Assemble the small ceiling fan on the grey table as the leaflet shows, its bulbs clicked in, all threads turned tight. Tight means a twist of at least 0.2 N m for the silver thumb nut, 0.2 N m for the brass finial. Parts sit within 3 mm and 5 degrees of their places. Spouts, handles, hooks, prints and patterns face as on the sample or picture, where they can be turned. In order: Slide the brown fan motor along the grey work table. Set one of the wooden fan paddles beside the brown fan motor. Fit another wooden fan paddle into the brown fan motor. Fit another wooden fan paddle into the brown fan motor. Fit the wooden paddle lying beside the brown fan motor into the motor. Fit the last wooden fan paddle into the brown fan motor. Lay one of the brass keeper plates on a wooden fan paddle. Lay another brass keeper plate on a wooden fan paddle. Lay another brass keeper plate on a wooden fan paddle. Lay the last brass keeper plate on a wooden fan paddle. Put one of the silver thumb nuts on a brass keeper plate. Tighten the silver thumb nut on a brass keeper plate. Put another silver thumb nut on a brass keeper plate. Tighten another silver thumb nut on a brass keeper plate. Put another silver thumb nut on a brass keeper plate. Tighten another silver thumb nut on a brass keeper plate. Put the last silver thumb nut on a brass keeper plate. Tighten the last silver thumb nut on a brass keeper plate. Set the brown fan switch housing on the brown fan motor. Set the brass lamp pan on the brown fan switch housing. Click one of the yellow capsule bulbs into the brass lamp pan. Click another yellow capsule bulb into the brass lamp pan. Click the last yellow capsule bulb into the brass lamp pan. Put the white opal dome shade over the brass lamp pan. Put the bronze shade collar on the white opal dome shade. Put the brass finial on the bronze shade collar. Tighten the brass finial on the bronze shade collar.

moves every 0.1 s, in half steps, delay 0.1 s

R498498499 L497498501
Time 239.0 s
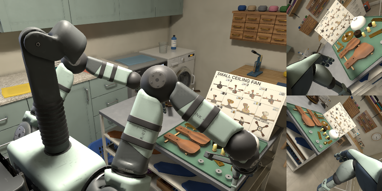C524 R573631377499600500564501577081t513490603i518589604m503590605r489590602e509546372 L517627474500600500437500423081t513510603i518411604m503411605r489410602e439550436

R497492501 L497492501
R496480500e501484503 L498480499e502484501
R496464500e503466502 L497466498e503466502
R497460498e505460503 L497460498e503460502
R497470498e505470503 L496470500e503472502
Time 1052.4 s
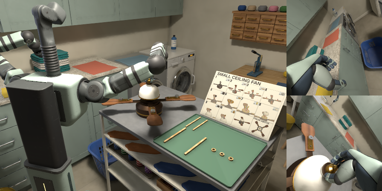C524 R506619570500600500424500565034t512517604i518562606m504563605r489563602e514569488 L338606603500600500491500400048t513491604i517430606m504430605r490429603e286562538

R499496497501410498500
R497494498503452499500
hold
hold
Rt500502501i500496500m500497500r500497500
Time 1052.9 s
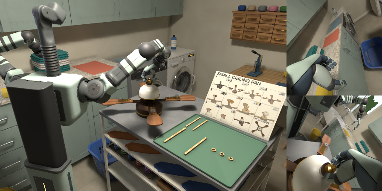C524 R506619570500600501402500521033t512517604i518562606m504563605r489563602e503558506 L338606604500600500491500400048t513491604i517430606m504430605r490429603e286562538

Rt500504501i500494500m500495500r500495500
Rt500504500i500494500m500495500r500495500
Rt500505500i500494500m500495500r500495500
Rt500501500i500494500m500495500r500495500
Ri500494500m500495500r500495500
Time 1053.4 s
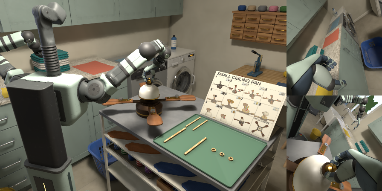C524 R507619570500600500402500521024t512519605i518555606m504557605r489557602e503558506 L338606604500600500491500400048t513491604i517430606m504430605r490429603e286562538

Ri500499500m500495500r500495500
Rt500503499i500497499m500499500r500494500
R499500497t501509498i500495498r500494500
Rt501513497i500492498m500499499
Rt501511498i499494498
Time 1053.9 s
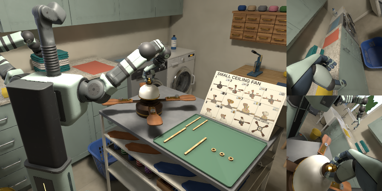C524 R506619570500600501402500521021t512520605i518553606m503554606r489548602e503558506 L338606604500600500491500400048t513491604i517430606m504430605r490429603e286562538

Ri499493498m500498499
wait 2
R498500499499528502500t502513497i500492498m500497499
R497500498499556502500t502520494i500488496m500495498
R498500496500568500500t503525492i499486495m500494498
R498500499500568500500t504527490i499485494m500493497
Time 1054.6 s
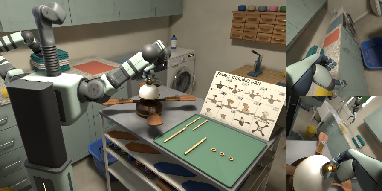C524 R506619570499600500408500539020t511521605i518552606m503553605r489547602e508562499 L338606604500600500491500400048t513491604i517430606m504430605r490429603e286562538

R498500503500570500500t504519494i499490496m501494497
R498500503500572500500
R498500503500548500500t506521493i498489496m501492497
R499498502500520500500t507524492i498488496
Rt507527490i499487495m500491496
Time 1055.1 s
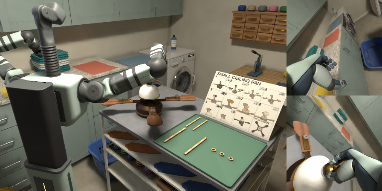C524 R506619570500600500444500583017t510522604i518550605m504554605r489547602e515572484 L338606603500600500491500400048t513491604i517430606m504430605r490429603e286562538

Rt508526490i499487495
Rt506521493i499491496m500493497
Rt502507498i499497499m500498499
Rt499500500i499501500m500501500
Rt500499500r500501500
Ri499501500m500501500r500502500
Rt500500499i500501500m500502500
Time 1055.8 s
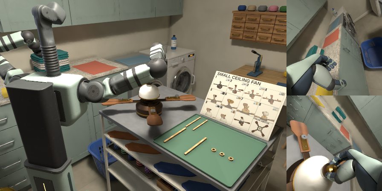C524 R506619570500600500446500584021t510520604i518551605m504555605r489547602e515572484 L338606603500600500491500400048t513491604i517430606m504430605r490429603e286562538

Rt500499500i500503500m500504501r500504500
Rt501496500i500510500m500507501r500509500
Rt502495500i500512499m500506500r500512500
Rt502497500i500508500m499503500r500511500
Rt502500500i500503500
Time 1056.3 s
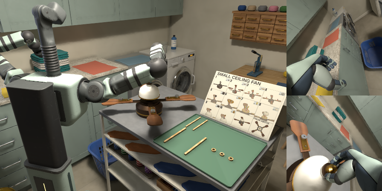C524 R506619570500600500446500584032t511516604i518559605m504561606r489556602e515572484 L338606603500600500491500400048t513491604i517430606m504430605r490429603e286562538

hold
R499500497i500499500
R500500496t500501500
R502498497t500502500i500499500m500498500r500498500
R502498497t500505500i500496500m500495500r500495500
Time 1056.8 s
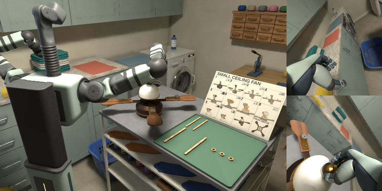C524 R506619570500600500446500584034t512516604i518562605m503562605r489562602e515572484 L338606603500600500491500400048t513491604i517430606m504430605r490429603e286562538

R499498497i500496500m500495500r500495500
Rt500504500i500496500m500494500r500495500
Rt500504500i500496500m500494500r500495500
Rt500504500i500496500m500494500r500495500
Rt500499500i500496500m500500499r500495500
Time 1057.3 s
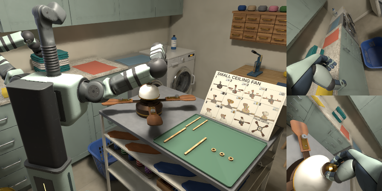C524 R507619570500600500446500584023t513521604i518557605m503555606r489555602e515572484 L338606603500600500491500400048t513491604i517430606m504430605r490429603e286562538

Ri500496500r500495500
Ri500495500r500495500
Rt500505499i500499499m500496499r500498500
R499500497500506500500t500507499i500499499r500499500
R499500497500532500500t500506499
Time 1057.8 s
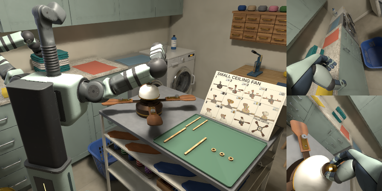C524 R506619570500600500446500584021t512521604i518554605m503555605r489549602e515572484 L338606604500600500491500400048t513491604i517430606m504430605r490429603e286562538

R499500497500560500500i500498499e513532480
R499500497500578500500t502506499
R499500497500582500500m501496499
R498498499500580500500i499496499
R499498497500574500500
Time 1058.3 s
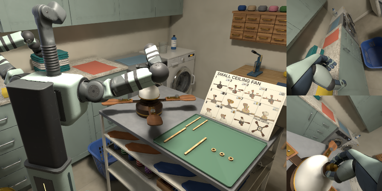C524 R507619570500600500501500600020t513523604i518554605m503556606r489549602e517576480 L338606603500600500491500400048t513491604i517430606m504430605r490429603e286562538

R500498496500548500500t501505499m500494498
Rt501506499
R503498495500504500500m500492497
Rt501507499
hold
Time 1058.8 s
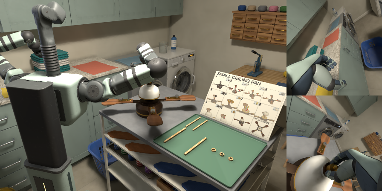C524 R506619570500600500529499596020t512523604i518553605m504556606r489549602e515572482 L338606604500600500491500400048t513491604i517430606m504430605r490429603e286562538

Rt501505499i500498500m500494498
Rt500502500i500499500m500498500
Rt500499500i500501500m500501500
Rr500501500
Rt500499500i500501500r500502500
Rt500498500m500500499
Rt500496500i500502500m500503500r500504500
Rt500495500i499506500m500506499r500507500
R499500497i499507500m500505499r500510500
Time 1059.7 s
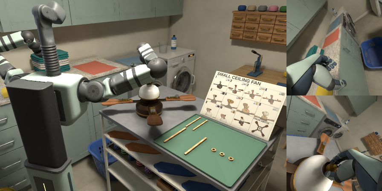C524 R507619570500600500529500596025t512521605i518557605m504559606r489551602e515572482 L338606604500600500491500400048t513491604i517430606m504430605r490429603e286562538

Ri499507500m500502499r500509500
Ri500502500m500499500r500506500
Ri500499500
R499498497500494500500t500498500i500499500m500501500r500503500
R499498497500462500500t500495500i500504500m500504500r500505500e510528492
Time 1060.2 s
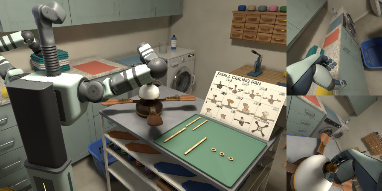C524 R507619570500600500529500596034t512517605i518563605m504563605r489562602e515572482 L338606603500600500491500400048t513491604i517430606m504430605r490429603e286562538

R502498497500430500500t500494500m500505500r500505500
R502500497502414501500r500504500
R502498497502408501500t500503500i500498500m500497500r500497500
R499498497501408498500t501504500i500499500m500499500
R497498498501408498500t501509499i500496500m500498499
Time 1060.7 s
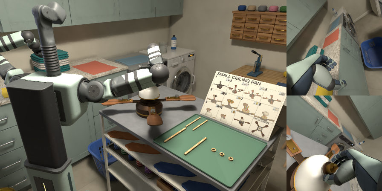C524 R507619570499600500472500596042t512512605i518567605m504567605r489567602e517577481 L338606603500600500491500400048t513491604i517430606m504430605r490429603e286562538

R497498498501408498500t500502500i500498500m500498500
R497498498500408500500t500502500i500499500m500499500r500499500
R497498498500408500500t500505500i500497500m500497500
R497496498502414501500t500499500i500498500m500498500
R498496499503446499500i500499500
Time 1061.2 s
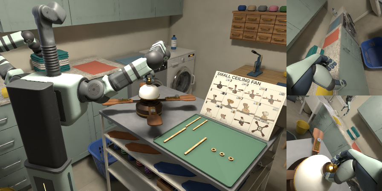C524 R507620570500600499410500544033t513518604i518563605m504564605r489563602e509564499 L338606603500600500491500400048t513491604i517430606m504430605r490429603e286562538

R498496496
R499498494500496500500
Rt500502500i500498500m500498500r500498500
R499500497t500505500i500495500m500495500r500495500
Rr500494500
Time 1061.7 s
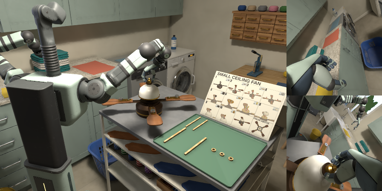C524 R507619570500600500402500521033t513517604i518562605m504562605r489562602e503559507 L338606603500600500491500400048t513491604i517430606m504430605r490429603e286562538

Rt500504500i500495500m500495500r500494500
Rt500499500i500495500m500495500r500494500
Rt500499500i500495500m500495500r500494500
Ri500495500m500497500r500494500
Rt500504499i500499499m500499499
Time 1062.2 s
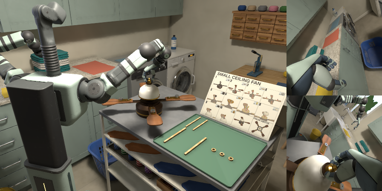C524 R506619570500600500402500521023t513519605i518555605m504555606r489553602e504559507 L338606603500600500491500400048t513491604i517430606m504430605r490429603e286562538

Rt501509498i500497499m500499499
Rt501513497i500496498m500498498
Ri500495499m500497499
Ri500494499m500496499
Ri499494498m500495499
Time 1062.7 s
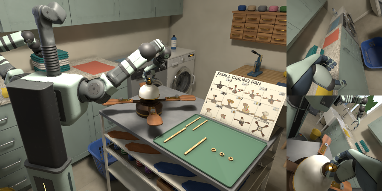C524 R507619570500600500402500521020t513522604i518554605m504555605r489549602e504559507 L338606603500600500491500400048t513491604i517430606m504430605r490429603e286562538

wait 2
Rt500505499i500497499m500498499
Rt501500500i501500500m500501500
Rt500499500i501501500r500501500
Rm500501500
Rt500499500i500501500m500501500r500502500
Ri500502500m500502500r500502500
Rt500495500i500505500m500505500r500506500
Ri499507500m500506500r500508500
Rr500510500
Rt500499500
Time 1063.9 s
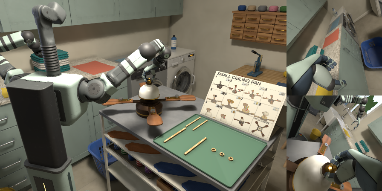C524 R507619570500600500402500521031t513517604i518559605m503560605r489555602e504559507 L338606603500600500491500400048t513491604i517430606m504430605r490429603e286562538

Rt500506500i500496500m500495500r500494500
Ri500496500r500494500
Rt500506500i500496500m500494500
Rt500505500i500496500m500494500r500495500
Rt500499500i500496500m500494500r500494500
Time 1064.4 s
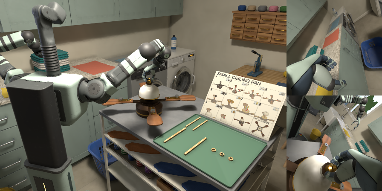C524 R507619570500600500402500521025t513520604i518558605m503557606r489555603e504559507 L338606603500600500491500400048t513491604i517430606m504430605r490429603e286562538

Ri500496500m500497500r500494500
Ri500496500m500500499r500494499
Ri500496500r500494499
Rt500503500i500500499m500498499r500499500
Rt500507499i500498499m500496499
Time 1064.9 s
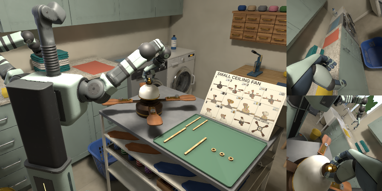C524 R506619570500600500402500521023t513519605i518554605m503555605r489547602e504559507 L338606604500600500491500400048t513491604i517430606m504430605r490429603e286562538

hold
hold
Rt500506499i500496499m500496499r500501500
Rt501507498
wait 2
Rt500507499
R499498497500506500500t500509498i499495499m501495498
R498500499500530500500t501515497i499492498m501493498
R498500499500554500500t501518495i499491497m501492497
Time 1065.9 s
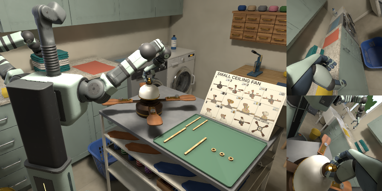C524 R506619570500600500403500525020t513521604i518553605m503554605r489548602e504560507 L338606604500600500491500400048t513491604i517430606m504430605r490429603e286562538

R499498497500564500500t502520494i499491497
R500500500500566500500t505523493i499490497m500491497
R499500502500572500500t508525492i499488496m500490496
R497500501500572500500t509525491i499487495
R498498499502550501500t510525491
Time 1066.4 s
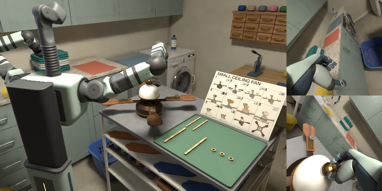C524 R507619570500600500434500575018t507522604i518552605m503553605r489548602e514571489 L338606603500600500491500400048t513491604i517430606m504430605r490429603e286562538

R498498499t512525491
R497498501500504500500
hold
Rt511519494i499491497m500493497
Rt504507499i500497499m500497499
Rt499500500i500501500m500501500
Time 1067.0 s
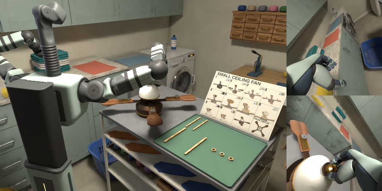C524 R507619570500600500446500584019t506521604i518552605m503553605r489548602e516574485 L338606603500600500491500400048t513491604i517430606m504430605r490429603e286562538

Rt500499500r500501500
Ri500501500m500501500r500502500
Rt501500500i500501500m500501500
Rt501498500i500503500m500503500r500504500
Rt503495500i500507500m500508500r500508500
Rt506495500i500507500r500510500
Rt506497500r500510500
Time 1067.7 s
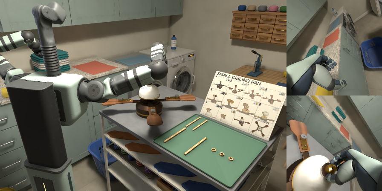C524 R506619570500600500446500584029t507517604i518558605m503559606r489554602e516574485 L338606603500600500491500400048t513491604i517430606m504430605r490429603e286562538

Rt504500501
hold
R499500497500492500500i500501500
R500500496500456500500t501501500
R502498494500418500500
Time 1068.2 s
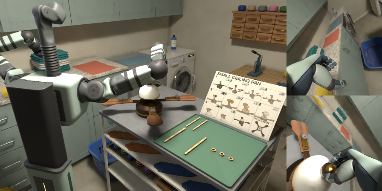C524 R506619570500600500441500581034t512516605i518562605m503562606r489562602e516574485 L338606603500600500491500400048t513491604i517430606m504430605r490429603e286562538

R500498496500396500500
R498496499501398498500
R494494501501434498500
hold
hold
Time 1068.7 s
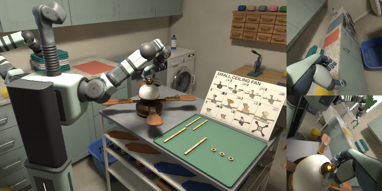C524 R506619571500600500402500521034t513516605i518562605m503562606r489563602e504560507 L338607604500600500491500400048t513491604i517430606m504430605r490429603e286562538

R503498492502500501500t500502500m500497500r500498500
Rt500505500i500496501m500494500r500494500
Rt500505500
R497500501t500505500i500495500m500494500r500494500
Rt500505500i500494500m500494500r500494500
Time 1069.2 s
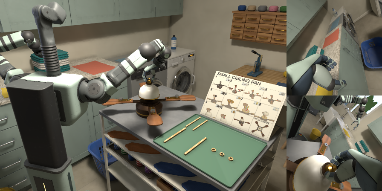C524 R507619570500600500402500521026t513520605i518559606m503557606r489557602e503559507 L338606603500600500491500400048t513491604i517430606m504430605r490429603e286562538

Rt499500500i500493500m500494500r500494500
Ri500494500m500494500r500494500
Rt500500499i500495499m500499499r500494500
Rt501508499i500497499m501498499
Rt501513497i499496498m501497498
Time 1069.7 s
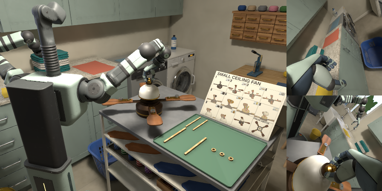C524 R506619570500600500402500521022t513519605i518552606m503553606r489549603e503559507 L338606603500600500491500400048t513491604i517430606m504430605r490429603e286562538

Rt501515497
Rt500511498
hold
Rt500509498i500495499m500495498
hold
R498498499500504500500t501512497i500494498
R497500498500528500500t501519494i499490497m500493497
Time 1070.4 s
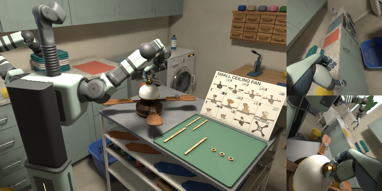C524 R507619570500600500402500521020t513521605i518553606m503553606r489547602e504559507 L338606603500600500491500400048t513491604i517430606m504430605r490429603e286562538

R497500498500554500500t502525491i499487495m500491496
R498500496500566500500t503527490i499487496
R498498499500562500500t506530488i499486495m501490496
R499498502500538500500t510532487i499485494m501487495
R499498502502516501500t512533485i499484493m501485494
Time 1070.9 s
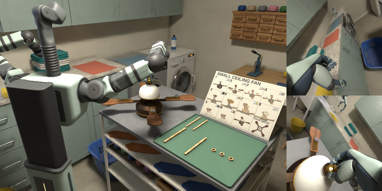C524 R506619569500600500421500562018t507523604i518551605m504555606r489547602e513568493 L338606603500600500491500400048t513491604i517430606m504430605r490429603e286562538

hold
Rt513533485
R499498502498506499500
R497498501498532499500
R496498500500558500500
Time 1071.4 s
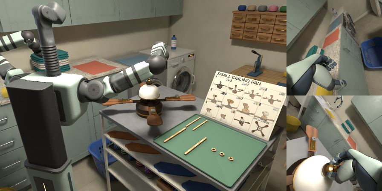C524 R506619570500600500426500568017t508523604i518550605m504555606r489547602e514570491 L338606603500600500491500400048t513491604i517430606m504430605r490429603e286562538

R496498500501546498500t514534485
R498498499500520500500
hold
Rt515534484
Rt512527490i499489496m500488495
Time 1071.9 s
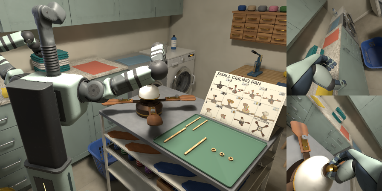C524 R506619570499600500445499584017t508523604i518550604m504555606r489547602e516575485 L338606603500600500491500400048t513491604i517430606m504430605r490429603e286562538

Rt504509498i499496499m500496499
Rt499500500i500501500m500501500
Rt500499500r500501500
Ri500501500m500501500r500502500
Rt501500500i500501500m500501500
Rt501498500i500503500m500503500r500504500
Rt502495500i499508500m500505500r500508500
Rt504494499i499511500m499506499r500513500
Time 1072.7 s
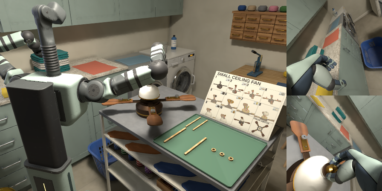C524 R506619570499600500446500584024t507519604i519553605m504558606r489549602e516574485 L338606603500600500491500400048t513491604i517430606m504430605r490429603e286562538

Rt504497500m499503499
Rt503500500i500504500
hold
R498498499501492498500
R499500497501456498500t501501500
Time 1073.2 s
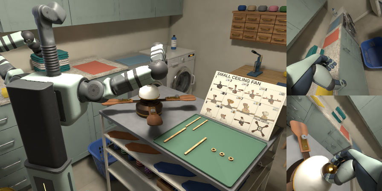C524 R506619570500600500446500584035t512515604i518563605m503562605r489562602e516574485 L338606603500600500491500400048t513491604i517430606m504430605r490429603e286562538

R502500497500418500500
R502500497498396499500
R500498500500400500500
R497494501503434499500
hold
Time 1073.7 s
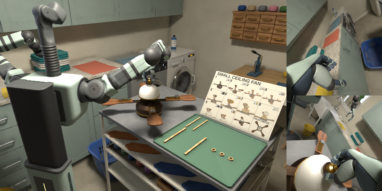C524 R507620570500600499405500532034t513516604i518563605m503562605r489562602e506562504 L338606604500600500491500400048t513491604i517430606m504430605r490429603e286562538

hold
Rt500501500i500499500m500498500r500498500
Rt500504500i500496500m500495500r500494500
Rm500495500
Rt500504500i500496500m500495500r500494500
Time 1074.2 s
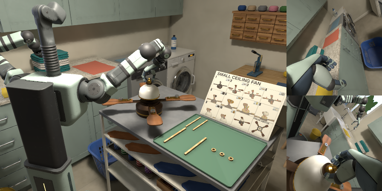C524 R507619569500600501402500521031t513517604i518562605m503561605r489560602e504559507 L338606603500600500491500400048t513491604i517430606m504430605r490429603e286562538

Rt500504500i500496500m500495500r500494500
Rt500499500i500496500m500495500r500494500
Ri500496500m500495500r500494500
Ri500496500m500499500r500494500
Ri500496500r500494500
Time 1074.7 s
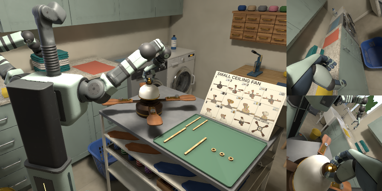C524 R507619570500600501402500521024t512519604i518555605m503554606r489551603e504559507 L338606603500600500491500400048t513491604i517430606m504430605r490429603e286562538

Ri500496500r500494500
Rt500504500i499500500m500498499r500501499
Rt501508499i499498499m500496499
Rt501512497i499495498m500495498
Rt501512497i500494498
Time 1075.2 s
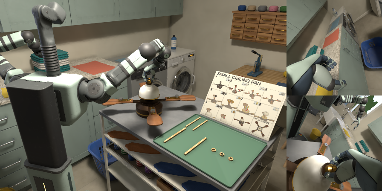C524 R506619570500600500402500521022t513519605i518554605m503554605r489547602e504560507 L338606603500600500491500400048t513491604i517430606m504430605r490429603e286562538

Rt500507499i500496499m500496499
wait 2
R499500497499528502500t501513497i500493498m501495498
R499502497499556502500t502521493i499489496m501493497
R499500494500568500500t503523492i499488496m501493497e555560424
R498498496500560500500t505526490i499487495m500491496
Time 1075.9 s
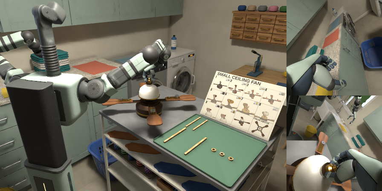C524 R506619570500600500408500540020t511520604i518552605m503553605r489548602e509564500 L338606604500600500491500400048t513491604i517430606m504430605r490429603e286562538

R498498499500538500500t504521493i499490496
Rt505522492i499488495m500488495
Rt507526490i499487495m501487494
Rt508529488i499486494m501486494
R502498501500506500500
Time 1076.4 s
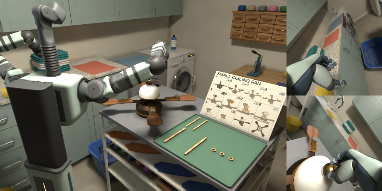C524 R506619569500600500423500564017t509523604i517550604m503554605r489548602e514571491 L338606603500600500491500400048t513491604i517430606m504430605r490429603e286562538

R500498500500534500500
R498498499500558500500
R500498500503546499500
Rt511530488i500489496r501496499
hold
